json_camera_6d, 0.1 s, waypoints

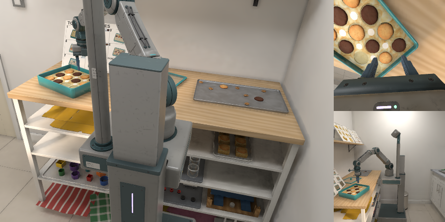R -422 -226 1365, -7 86 51, 95 -11 31, 59. Base. Camera 630, 6 -86 -50
{"arm": {"position": [-0.422, -0.226, 1.365], "rotation": [-0.317, -0.501, 0.805, 0.946, -0.106, 0.306], "gripper": 0.059}, "base": [0.000, 0.000, 0.000]}

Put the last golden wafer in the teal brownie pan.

{"arm": {"position": [-0.299, -0.229, 1.382], "rotation": [-0.324, -0.495, 0.806, 0.944, -0.109, 0.313], "gripper": 0.059}, "base": [0.000, 0.000, 0.001]}
